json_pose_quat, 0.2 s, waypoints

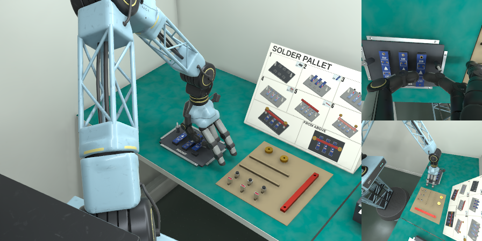R 689 177 32, -1 -1 -100, -22 -98 1, 8, tips 0 -18 157, 30 110 168, 0 13 160, -30 111 168. Camera -319 -404 1022, 67 43 -61, 50 -86 -6
{"arm": {"position": [0.689, 0.177, 0.032], "rotation": [0.005, 0.994, -0.109, -0.005], "gripper": 0.008, "thumb": [0.000, -0.018, 0.157], "index": [0.030, 0.110, 0.168], "middle": [0.000, 0.013, 0.160], "ring": [-0.030, 0.111, 0.168]}}

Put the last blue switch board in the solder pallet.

{"arm": {"position": [0.689, 0.177, 0.029], "rotation": [0.004, 0.994, -0.106, -0.004], "gripper": 0.005, "thumb": [0.000, -0.017, 0.157], "middle": [0.000, 0.011, 0.159]}}
